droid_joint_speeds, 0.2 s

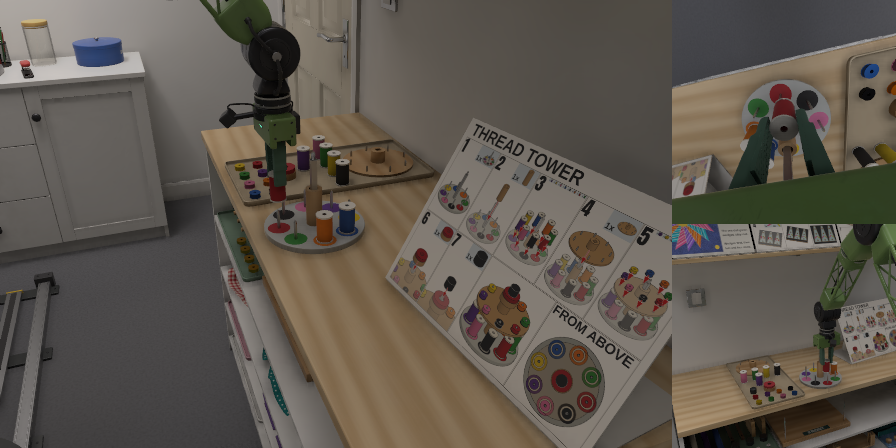R joints 5 36 108 0 37 -5, 806 -61 928, 0 0 -100, 0 100 0, 30. Torso joints 597. Base. Camera 535 -995 1369, 34 81 -48, 92 -39 0

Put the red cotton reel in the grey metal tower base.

[0.04, 0.01, 0.04, 0.00, -0.05, -0.04, 1.00, 0.000, 0.000, 0.000, 0.00]
